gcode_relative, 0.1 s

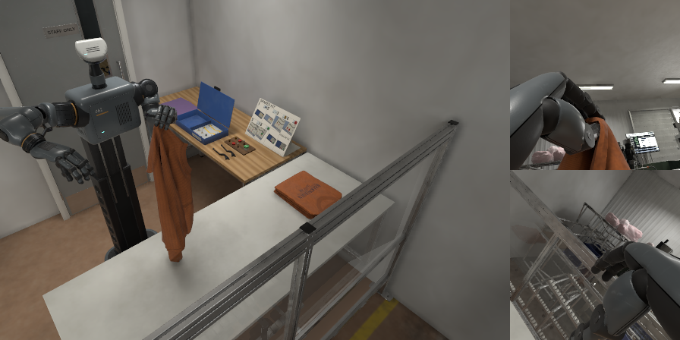R 658 -398 1548, 39 15 -91, 86 31 41, 83, tips 17 -3 124, 28 96 125, 6 97 124, -17 97 121. L 598 -58 1560, 63 -76 -17, -37 -9 -93, 0, tips 17 -44 121, 24 -57 126, 6 -53 125, -13 -48 121. Base. Camera 1585 -662 2195, -51 61 -60, 75 66 2

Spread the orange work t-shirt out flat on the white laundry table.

T1 G91 G1 X0.0 Y0.0 Z0.0 A0.0 B0.0 C0.0 S82.9
